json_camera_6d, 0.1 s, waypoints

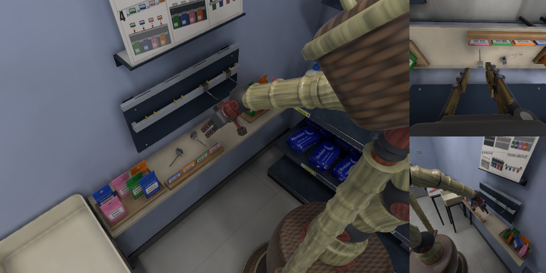R 26 -34 1070, -32 29 90, -71 55 -43, 42. Base. Camera 935, -3 -64 -77
{"arm": {"position": [0.026, -0.034, 1.070], "rotation": [0.624, 0.781, -0.029, -0.714, 0.555, -0.428], "gripper": 0.042}, "base": [0.000, 0.000, 0.000]}

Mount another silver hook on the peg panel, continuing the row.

{"arm": {"position": [-0.012, -0.030, 1.121], "rotation": [0.581, 0.813, -0.040, -0.755, 0.520, -0.400], "gripper": 0.042}, "base": [0.000, 0.000, 0.000]}
